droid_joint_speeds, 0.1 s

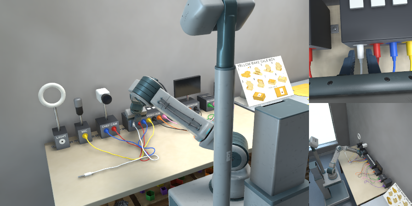R joints -50 53 -56 90 64 37 -30, 717 152 56, 50 1 -87, 2 -100 0, 23. Torso joints 420. Base. Camera -634 593 703, 86 -37 -35, -41 -91 -6

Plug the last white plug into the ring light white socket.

[-0.04, -0.02, -0.02, 0.02, -0.02, 0.00, 0.02, 0.75, 0.000, 0.000, 0.000, 0.00]
